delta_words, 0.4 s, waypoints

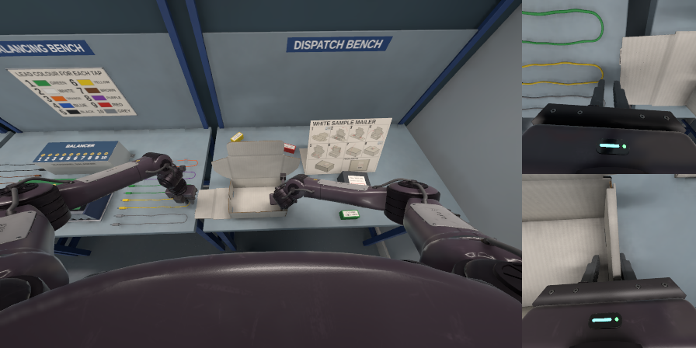R 104 770 338, 9 93 37, 99 -12 4, 34. L -331 754 320, 0 100 -4, 100 0 -6, 16. Base. Camera 792, 0 85 53, 100 0 0

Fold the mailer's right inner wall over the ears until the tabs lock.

R right 4 down 9 away 1 tipaway 1 L down 10 tipaway 0 B500500501
